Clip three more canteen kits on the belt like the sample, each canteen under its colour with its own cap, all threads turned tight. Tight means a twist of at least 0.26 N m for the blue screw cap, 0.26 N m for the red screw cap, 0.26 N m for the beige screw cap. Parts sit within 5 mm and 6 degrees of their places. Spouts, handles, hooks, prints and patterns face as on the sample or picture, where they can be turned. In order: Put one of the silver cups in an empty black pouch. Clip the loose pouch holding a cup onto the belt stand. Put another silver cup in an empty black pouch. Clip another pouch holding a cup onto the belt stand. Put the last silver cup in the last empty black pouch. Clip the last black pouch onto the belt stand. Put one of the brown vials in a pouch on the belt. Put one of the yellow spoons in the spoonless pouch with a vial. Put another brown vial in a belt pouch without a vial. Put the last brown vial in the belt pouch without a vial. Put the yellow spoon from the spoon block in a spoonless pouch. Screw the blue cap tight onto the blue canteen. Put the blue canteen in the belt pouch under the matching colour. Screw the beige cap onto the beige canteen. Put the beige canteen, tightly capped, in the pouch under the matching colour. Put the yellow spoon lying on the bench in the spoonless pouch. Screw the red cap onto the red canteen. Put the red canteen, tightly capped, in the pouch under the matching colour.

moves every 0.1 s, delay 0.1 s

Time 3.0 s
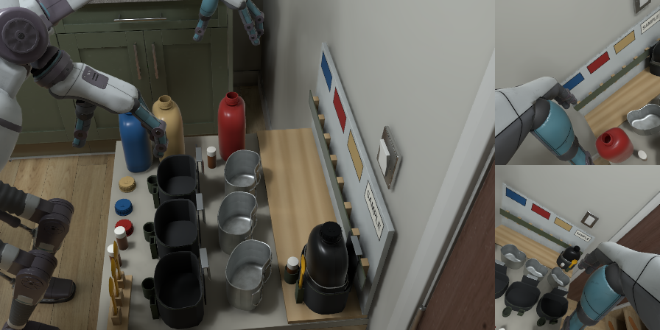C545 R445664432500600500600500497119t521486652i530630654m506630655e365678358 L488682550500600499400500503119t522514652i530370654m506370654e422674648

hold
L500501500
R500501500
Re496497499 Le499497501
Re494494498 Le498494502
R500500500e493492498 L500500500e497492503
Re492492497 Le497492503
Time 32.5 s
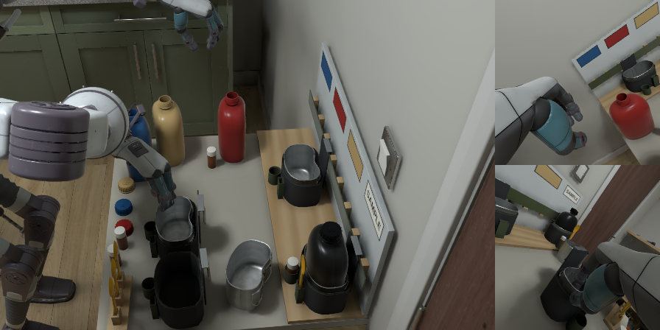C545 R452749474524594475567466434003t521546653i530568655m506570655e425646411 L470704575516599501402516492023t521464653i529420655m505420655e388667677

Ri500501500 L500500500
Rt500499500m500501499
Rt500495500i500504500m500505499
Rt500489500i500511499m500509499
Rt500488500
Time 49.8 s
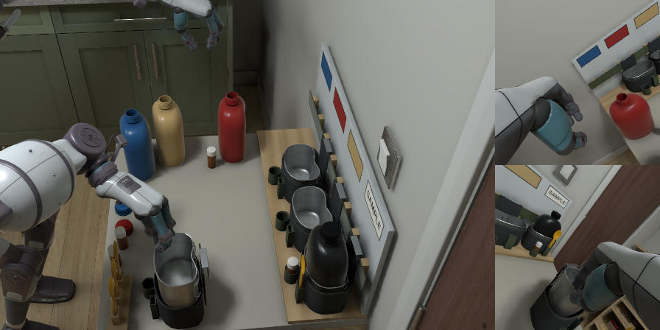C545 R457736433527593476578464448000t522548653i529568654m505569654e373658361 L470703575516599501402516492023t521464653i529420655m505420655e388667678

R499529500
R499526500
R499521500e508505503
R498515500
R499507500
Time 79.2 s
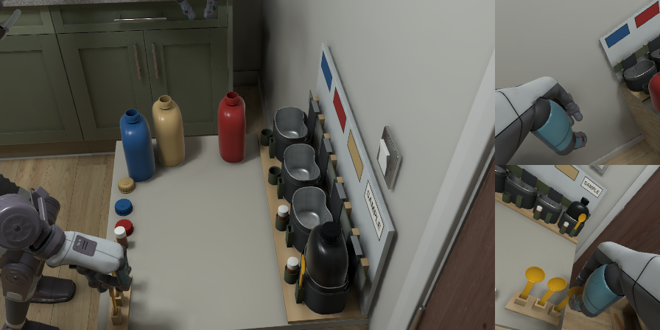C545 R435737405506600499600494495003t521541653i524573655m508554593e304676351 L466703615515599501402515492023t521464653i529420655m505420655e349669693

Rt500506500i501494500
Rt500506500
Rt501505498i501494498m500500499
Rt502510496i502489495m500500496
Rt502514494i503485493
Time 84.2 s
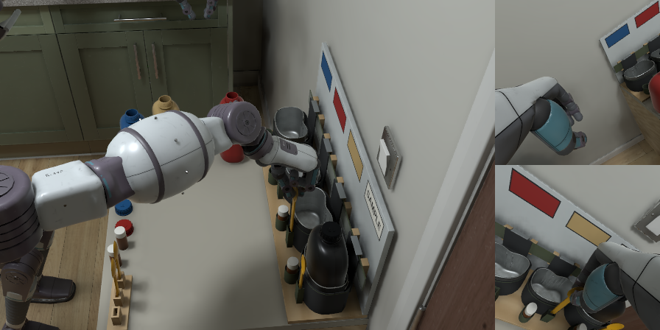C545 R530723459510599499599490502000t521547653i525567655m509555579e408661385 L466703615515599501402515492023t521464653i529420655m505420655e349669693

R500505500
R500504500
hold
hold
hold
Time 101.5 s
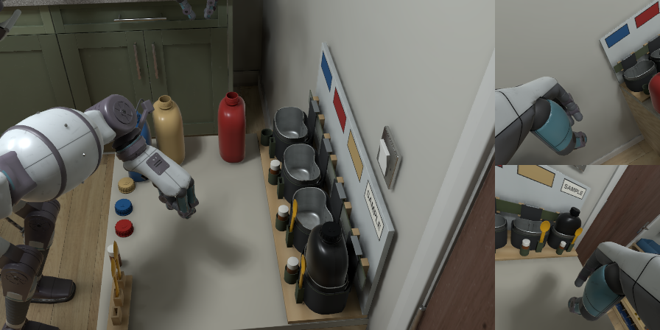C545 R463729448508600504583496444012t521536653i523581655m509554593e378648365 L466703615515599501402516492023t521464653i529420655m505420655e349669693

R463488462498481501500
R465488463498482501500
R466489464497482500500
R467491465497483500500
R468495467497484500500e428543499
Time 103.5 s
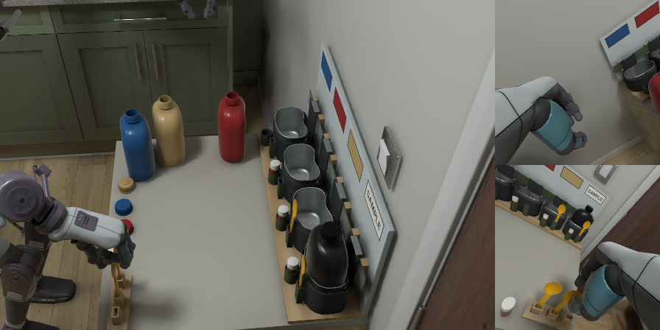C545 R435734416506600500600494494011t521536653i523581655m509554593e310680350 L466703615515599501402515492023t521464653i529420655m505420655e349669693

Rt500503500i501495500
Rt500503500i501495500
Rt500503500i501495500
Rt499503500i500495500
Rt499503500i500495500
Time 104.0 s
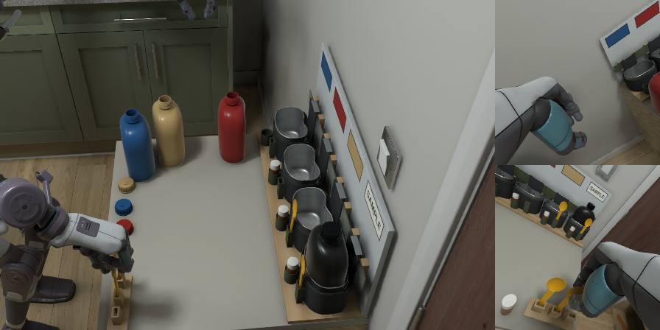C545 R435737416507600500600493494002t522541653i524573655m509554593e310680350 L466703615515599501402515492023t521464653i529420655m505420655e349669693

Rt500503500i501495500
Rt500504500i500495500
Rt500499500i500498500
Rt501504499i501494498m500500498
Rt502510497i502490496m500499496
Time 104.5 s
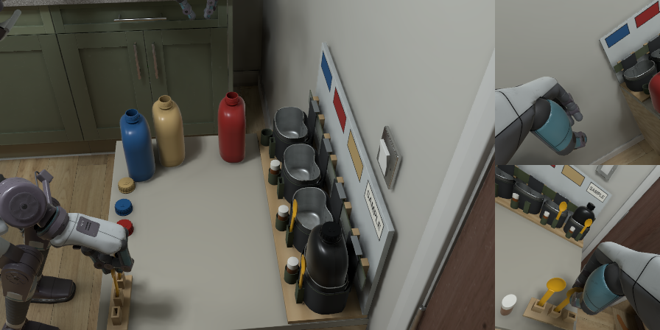C545 R435737416507600500600493494000t521544653i525568656m509554593e310680350 L466703615515599501402515492023t521464653i529420655m505420655e349669693

Rt502516495i502490495
Rt502517495i501492496m500500496
R500499500t502515495m500500496
R500490500500501500500t502512496i502488495m500500496
R500481501500502500500m500500496e502501500
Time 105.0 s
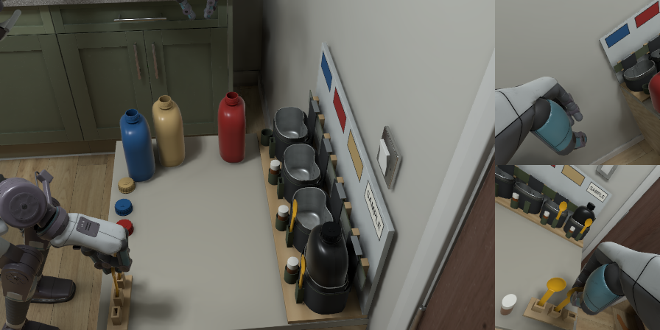C545 R435737416507600500600493494000t521546652i525567655m509554587e310680350 L466703615515599501402515492023t521464653i529420655m505420655e349669693

R501475502500503500500e506501500
R504475504m500500496
R513480511
R524487520m500501497
R534492530
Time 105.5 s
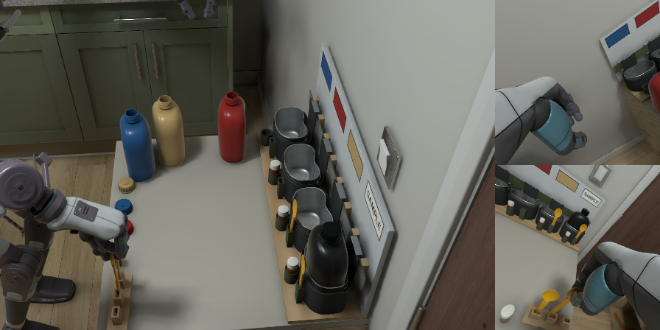C545 R436727418507600500599493491000t521546652i525566655m509554581e314679350 L465703615515599501402516492023t521464653i529420655m505420655e349669693

R540494536
R542494538500499499500m500501499e569464506
R542493538
R542492538500499499500
R542494539500498499500
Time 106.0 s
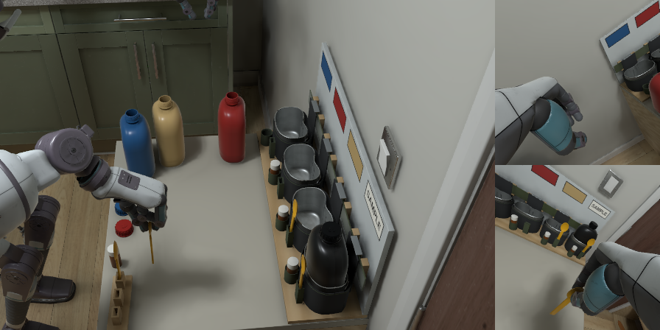C545 R455723435507600500599493492000t520546652i525566655m509555579e346662352 L466703615515599501402515492023t521464653i529420655m505420655e349669693

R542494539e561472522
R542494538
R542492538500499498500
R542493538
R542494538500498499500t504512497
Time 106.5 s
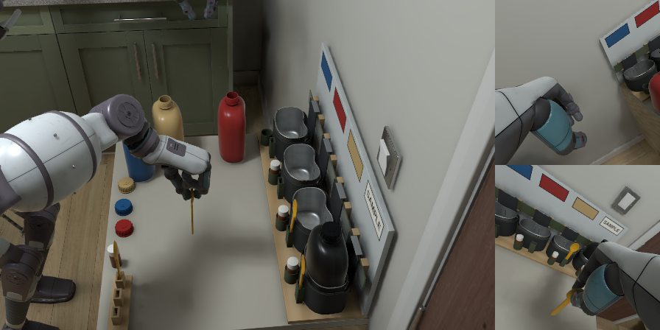C545 R475720455507600500600493494000t520546652i525566655m509556579e376649364 L466703615515599501402515492023t521464653i529420655m505420655e349669693

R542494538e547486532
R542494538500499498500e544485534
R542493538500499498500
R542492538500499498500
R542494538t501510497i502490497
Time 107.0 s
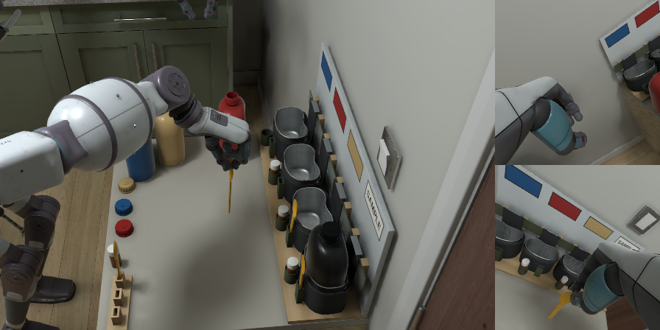C545 R496717475508600500600492496000t522549652i526562653m509556579e400642382 L466703615515599501402515492023t521464653i529420655m505420655e349669693

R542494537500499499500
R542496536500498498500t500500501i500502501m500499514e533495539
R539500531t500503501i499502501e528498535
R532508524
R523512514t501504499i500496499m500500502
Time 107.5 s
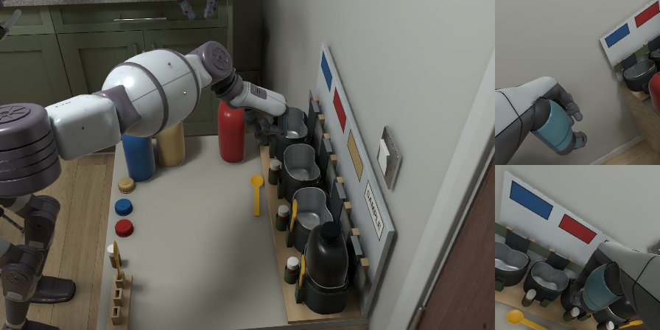C545 R516715494509600500600491499000t521547653i525565655m509554590e417640402 L466703615515599501402515492023t521464653i529420655m505420655e349669693

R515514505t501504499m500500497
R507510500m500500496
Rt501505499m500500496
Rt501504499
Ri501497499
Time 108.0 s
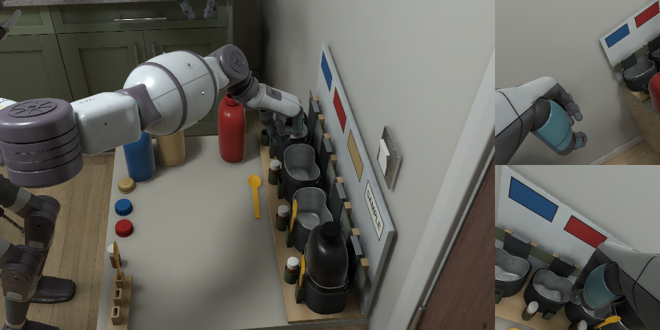C545 R523720499510599500599490499000t521549654i525565655m509554589e422644408 L466703615515599501402515492023t521464653i529420655m505420655e349669693

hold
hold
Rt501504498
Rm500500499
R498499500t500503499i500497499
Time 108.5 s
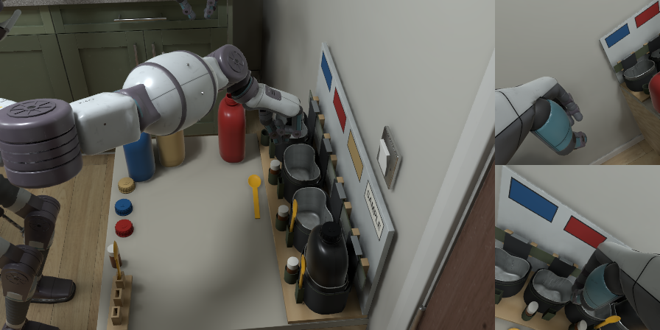C545 R523720499510599500599490499000t521549653i525565655m509554588e422644407 L466703615515599501402515492023t521464653i529420655m505420655e349669693

R490499500501503500500t500496500i499505501m500500501
R481500501501507500500t500484500i497517501m500500504
R468501503502512501500t500478500i497523501m500500506
R458500505502516501500i498519499
R452500504502518501500e496491498
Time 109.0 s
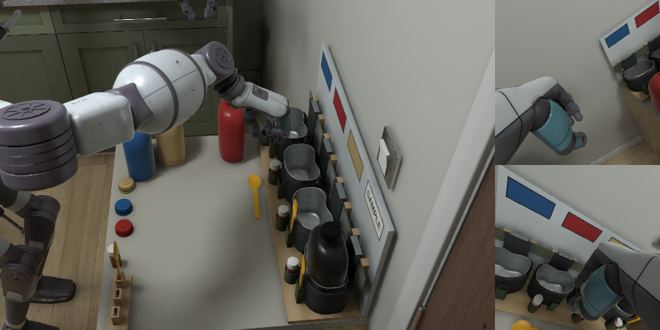C545 R514720499510599502599490487017t521531653i523584656m509554592e421643406 L466703615515599501402515492023t521464653i529420655m505420655e349669693

R450500503502519501500t501497500e496489499
R450501500503520501500
R451501498503520501500
R453500495502520501500
R454501493502519501500
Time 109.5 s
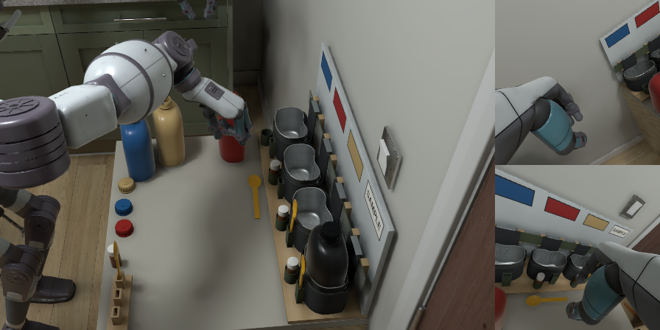C545 R489719499511599504589492455026t521526653i522590655m509554593e419640404 L466703615515599501402515492023t521464653i529420655m505420655e349669693

R455501491502519501500e498496499
R455501489502520501500e498496499
R457500486502520501500e497497498
R458502484502520500500e496500494
R460501481502520500500t500501500e494494495
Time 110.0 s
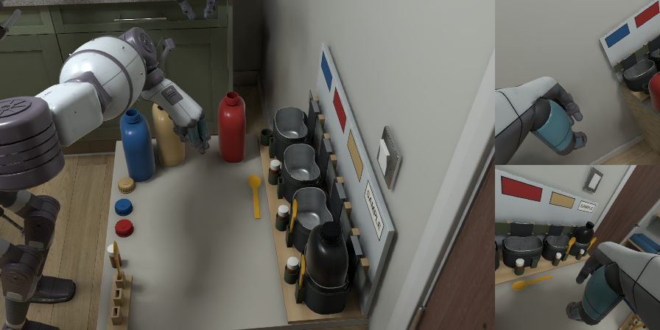C545 R468720492513599505569494428026t521526653i522590655m509554593e417639402 L466703615515599501402515492023t521464653i529420655m505420655e349669693

R461501479502520500500e492485498
R462503477502520500500e490479499
R463506476502520500500e488478496
R465510472502520499500e488489492
R467514469501520499500e489502485
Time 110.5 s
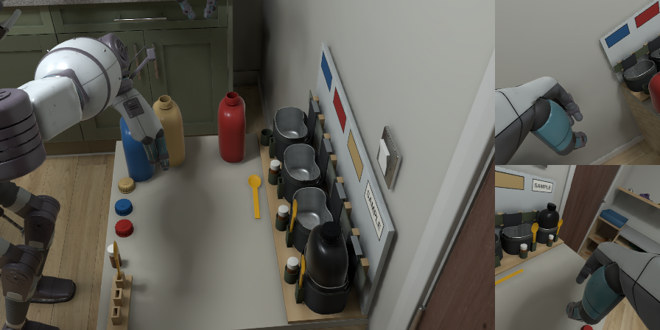C545 R449721481517598505541497409025t522527653i522590655m509554593e412632399 L466703615515599501402515492023t521464653i529420655m505420655e349669693

R468519465501520499500e489513482
R470523462501520500500e486518476
R472527459501520499500e483523473
R473529458501520499500e480525471
R475530457501519498500e477524473
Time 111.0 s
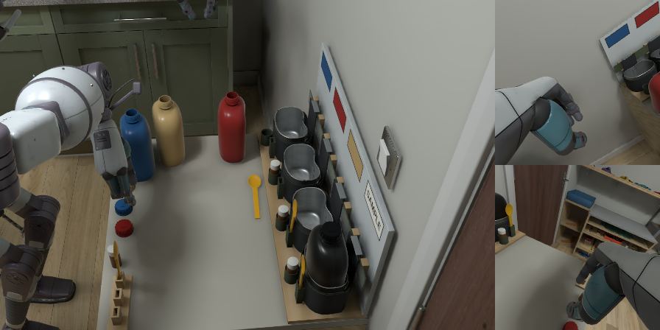C545 R435732462521598501508499400025t522527653i522590655m509554593e405638388 L466703615515599501402515492023t521464653i529420655m505420655e349669693

R477531458500518498500
R480532464500516498500
R484531472500513499500
R490528483
R496522492499503500500
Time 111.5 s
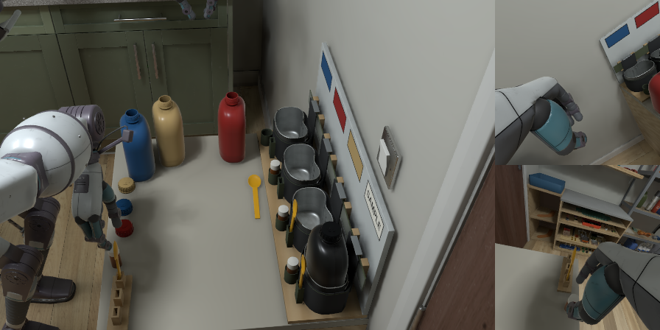C545 R426747444524597497481501402025t522527653i522590655m509554593e394651375 L466703615515599501402516492023t521464653i529420655m505420655e349669693

R500511499
hold
hold
hold
R500501500e501496500
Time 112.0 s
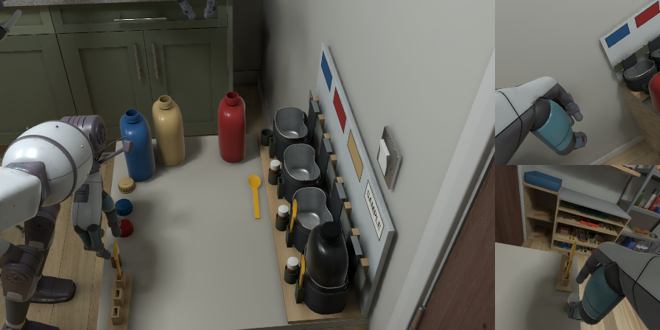C545 R425751443524597495480500402025t522527653i522590655m509554593e395654375 L466703615515599501402515492023t521464653i529420655m505420655e349669693

R500509501500501500500
R500516502t500502500i500498500
R499521501t500505500i500495500
R500518500i500495500
R500511500t500504500i501495500
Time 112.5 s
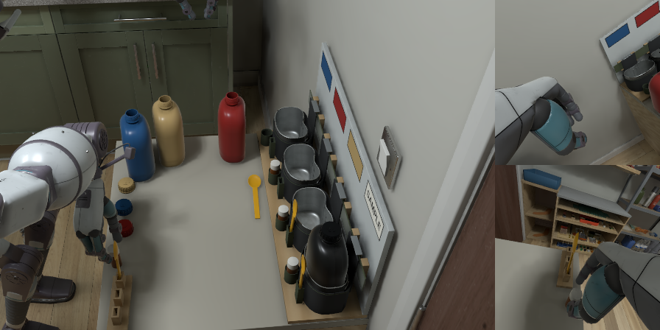C545 R425758443524597495479500402020t522530653i522587655m509554593e397657376 L466703615515599501402515492023t521464653i529420655m505420655e349669693

R499504500t500504500i501495500
Rt500504500i501495500
Rt499504500i500495500
Rt499504500i500495500
Rt500504500i500495500
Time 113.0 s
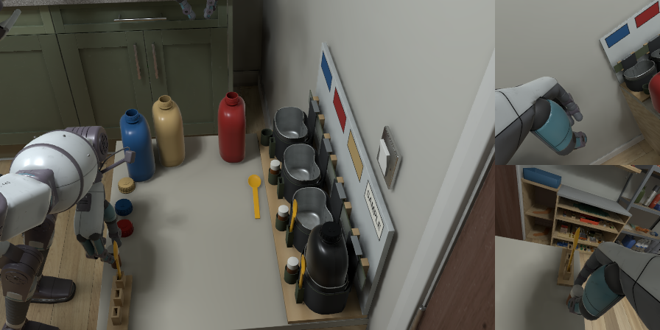C545 R425759443524597495479500402011t521536653i523579655m509554593e398658377 L466703615515599501402515492023t521464653i529420655m505420655e349669693

Rt500502499i500497499
Rt501506498i501493498m500500497
Rt501511497i502489496m500499496
Ri502489497m500499496
Rt502512497i502489497m500500496
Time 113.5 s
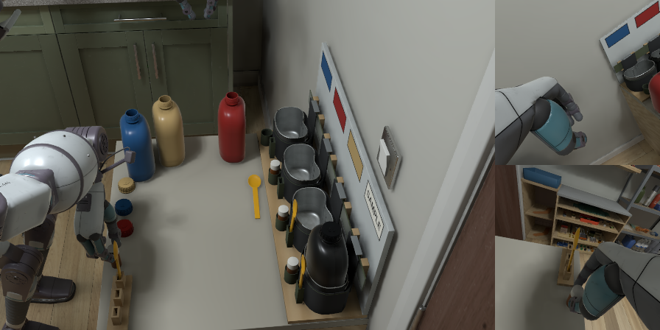C545 R425759443524597495479500402008t521537653i524577655m509554590e398658377 L466703615515599501402515492023t521464653i529420655m505420655e349669693

Rt501512497m500500496
Rm500500496
R501496501m500500496
R503487501
R509480506m500500496
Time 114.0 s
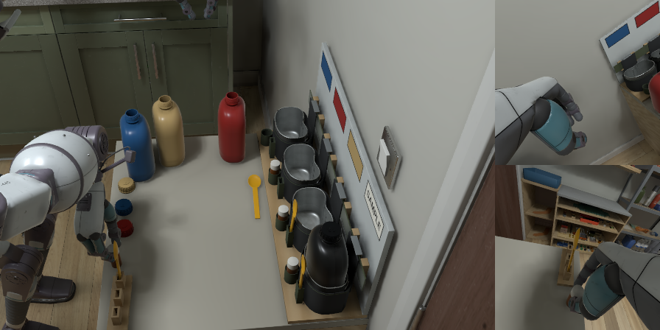C545 R425758443524597495479500402008t521537653i524577655m509554584e398658377 L466703615515599501402515492023t521464653i529420655m505420655e349669693

R520478513e511484511
R531479521500499501500e522482522
R540478527t502511497m500501498e526482525
R544477530500499500500e528483530
R545477531500498500500
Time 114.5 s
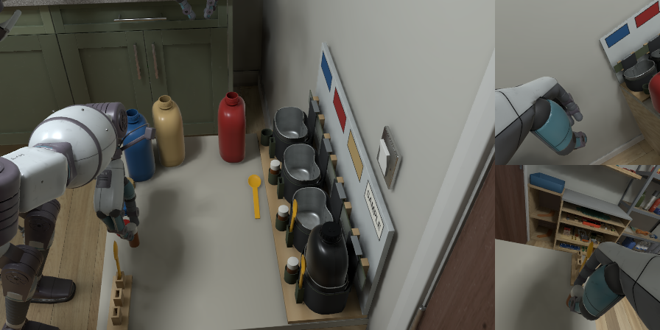C545 R438747453523597495480500402008t521537653i524577655m509555580e404651383 L466703615515599501402515492023t521464653i529420655m505420655e349669693

R545478531
R544479531501498500500
R544481533e524486534
R544483534500498499500e524473542
R544485536e524473546
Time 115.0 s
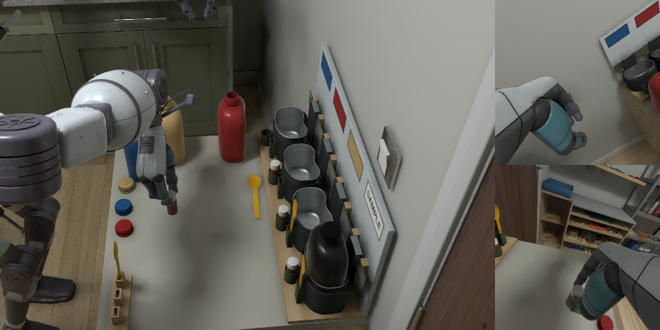C545 R460737469523597496483501402009t521537653i524577655m509555579e417644399 L466703615515599502402515492023t521464653i529420655m505420655e349669693

R543487538500498499500e523485544
R542490540e522496540
R542492540501498499500
R540496541500498499500
R539497543500498499500
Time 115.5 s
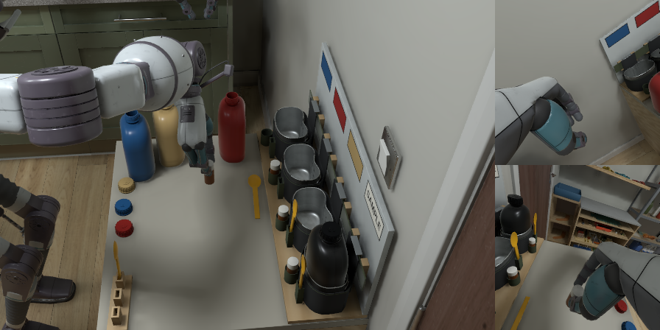C545 R481732489523597497485501401009t521537653i524577655m509555579e428637422 L466703615515599501402515492023t521464653i529420655m505420655e349669693

R539499544500498499500
R538500544500498499500
R536502545500497499500e515507549
R534502548
R530504550500498499500
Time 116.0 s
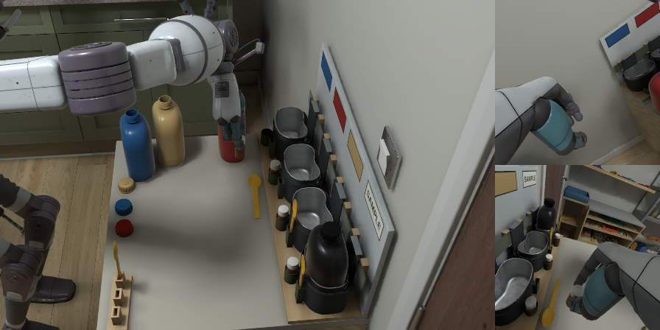C545 R499732512523597498489500401009t521537653i524577655m509555579e437642446 L466703615515599501402515492023t521464653i529420655m505420655e349669693

R526507552500498499500
R523509553500497498500
R520510554501497498500e506526551
R517512551501497498500e506538544
R515517544500498499500e504547539
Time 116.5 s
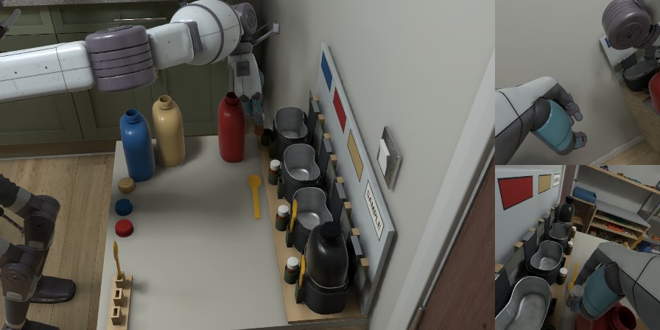C545 R510735539523597499492501400009t521537653i524577655m509555579e441650474 L466703615515599501402515492023t521464653i529420655m505420655e349669693

R513521531e502546530
R510521517500499499500e501538517
R505517505e501525504
R502509499
hold
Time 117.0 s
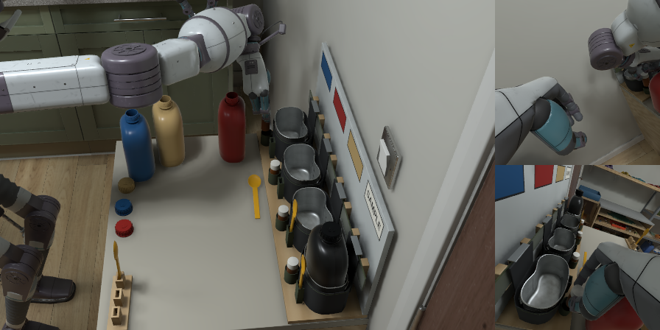C545 R515744551523597499494500400009t521537653i524577655m509555579e442669487 L466703615515599501402515492023t521464653i529420655m505420655e349669693

hold
hold
R500501500
hold
hold
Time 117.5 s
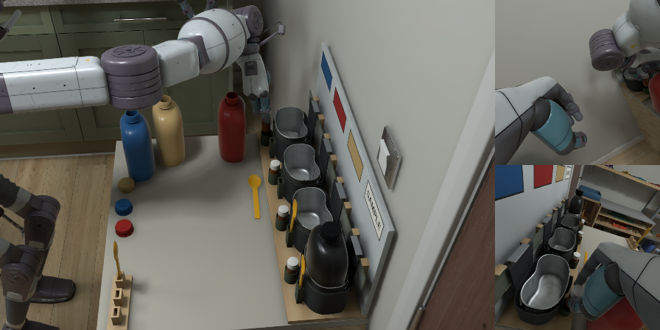C545 R515744551524597499494501400009t521537653i524577655m509555579e442670487 L466703615515599501402515492023t521464653i529420655m505420655e349669693

R500501500
hold
hold
hold
Rt503511498i501489497m500501499
R501502500
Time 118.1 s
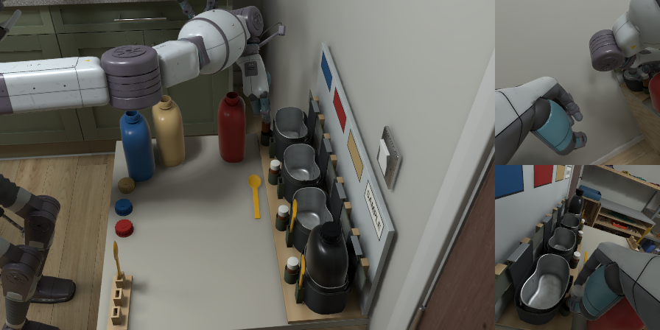C545 R515744551524597499494501400009t522537653i524577655m509555579e442670487 L466703615515599501402515492023t521464653i529420655m505420655e349669693

R501504500e500509500
R501506501499500500500e499512501
R502506501e499511502
R502506501499500499500e500510504
R501506500
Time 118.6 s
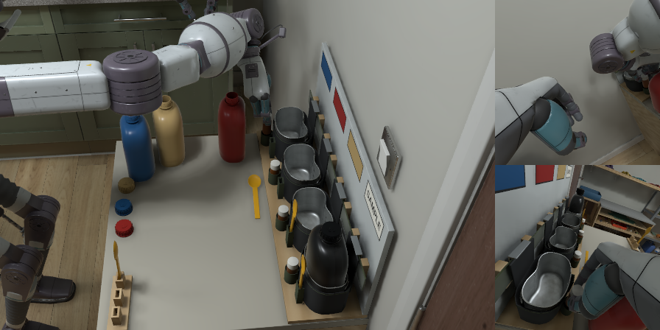C545 R515746551524597498494500400009t523537653i523577655m509556578e442674488 L466703615515599501402515492023t521464653i529420655m505420655e349669693

R500506500t500511497
R500506500
R500507500
R500506500
R500506500
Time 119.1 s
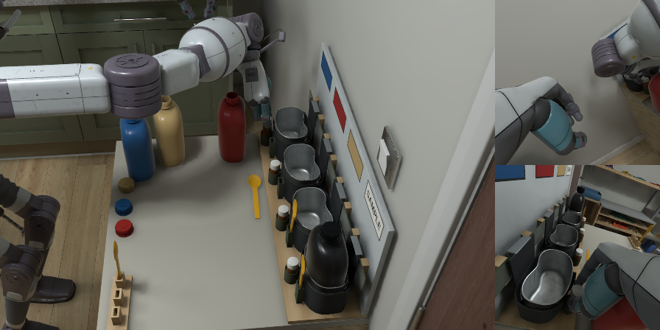C545 R515750551524597498494499400009t523537653i523577655m509556578e441676488 L466703615515599501402515492023t521464653i529420655m505420655e349669693

R500506501
R500507500e500508501
R500506500e500509501
R500506500e500509501
R500505500e500507501
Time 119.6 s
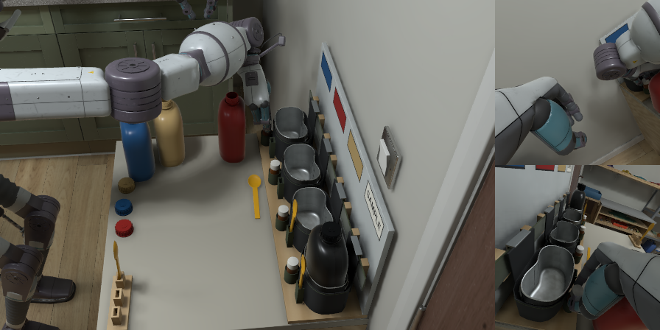C545 R516753551524597498494499400009t522537653i523577655m509556578e441680488 L466703615515599501402515492023t521464653i529420655m505420655e349669693

R499507500e500508501
R500507500e500507501
R500506500e500507501
R500505500
R500500500 L500500500
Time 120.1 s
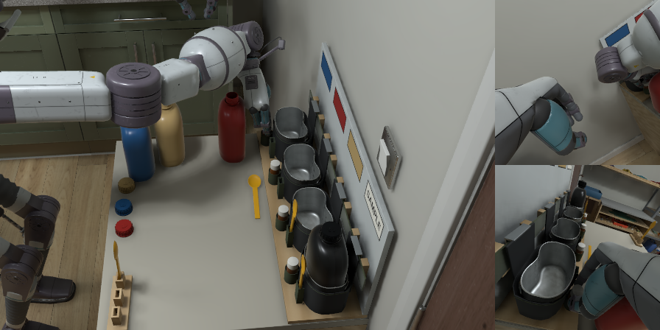C545 R515756551524597498494499400009t523537653i523577655m509556578e441683489 L466703615515599501402515492023t521464653i529420655m505420655e349669693

hold
hold
hold
Rt499511497i502488497
hold
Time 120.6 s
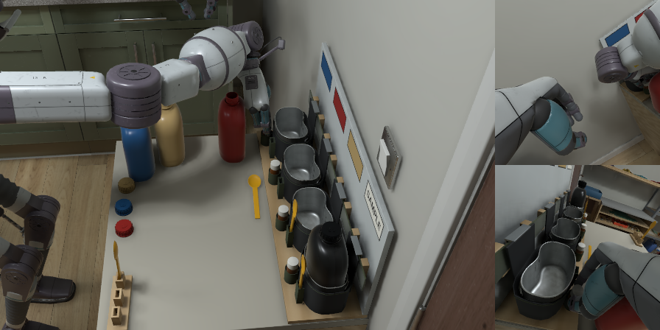C545 R515756551524597498494500400009t522537653i523577655m509556578e441683488 L466703615515599501402515492023t521464653i529420655m505420655e349669693

hold
Rt501505499i501494499
R500499500t501500500i499500500
Rt501499500
Ri500501500
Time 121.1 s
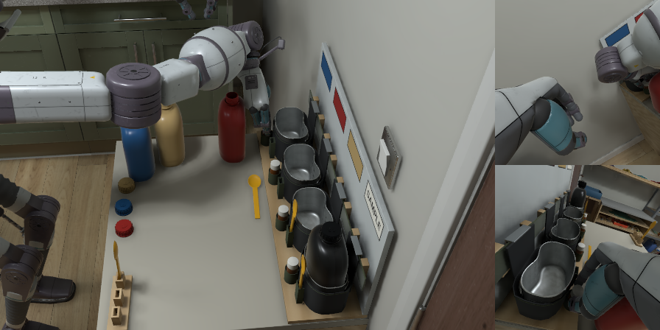C545 R515755551524597498494500400011t522536653i523579655m509556578e441683488 L466703615515599501402515492023t521464653i529420655m505420655e349669693

Rt500499500
Rt500499500i500502499
Rt500495500i499506499m500500502
Rt500494500i499507500m500499507
Rt500496500i499505500m500498509
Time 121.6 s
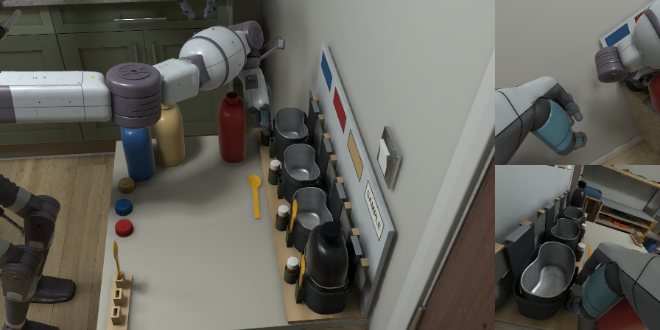C545 R515755551524597498494500400017t522533653i523583655m509556579e441683488 L466703615515599501402515492023t521464653i529420655m505420655e349669693

Rm500498509
Rm500500507
Rm500500503
R500499500i500499500m500501503
hold
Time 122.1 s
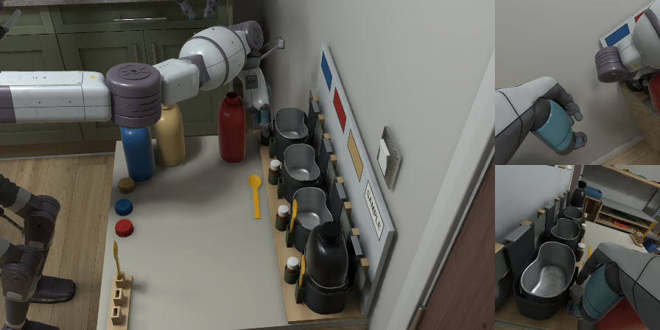C545 R515755551524597498494500400020t522530653i522587655m509554591e441683488 L466703615515599501402515492023t521464653i529420655m505420655e349669693

hold
hold
R500491499
R499481496500498501500
R497471486500495501500
R495469475500491501500t500502500i500498500e505470460
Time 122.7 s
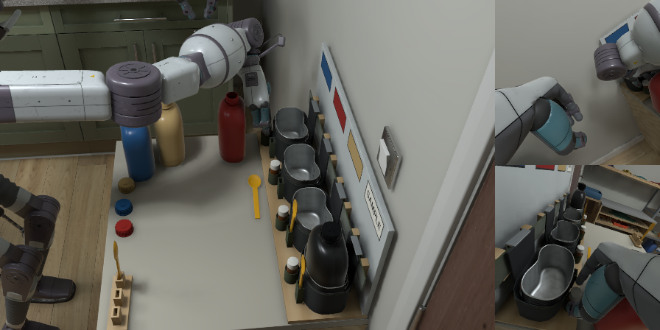C545 R515752551524597498495499400020t522530653i522586655m509554592e441681487 L466703615515599501402515492023t521464653i529420655m505420655e349669693

R493466464500488502500t500505500i501495500e503453449
R491464457500485503500t500501500i500499500e499450441
R489464453500484504500t500505499i501495499m500500499e494457435
R488466452500483504500t500502500i500498500m500500501
R486469451499482504500t500502500i500497500m499500500e486478431
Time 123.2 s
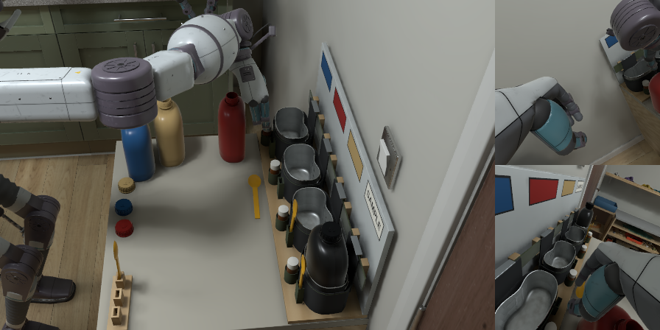C545 R512735533522598503516499401015t522533653i523582655m509555592e442661461 L466703615516599501402516492023t521464653i529420655m505420655e349669693

R484472450499482504500t500506499i500494499m500500497e482485430
R480477449499482504500t500499500i499500500m500500501e478487431
R477480449499482503500t500499500i500502500m500500501e474482433
R473488450499482503500
R471492450499482503500
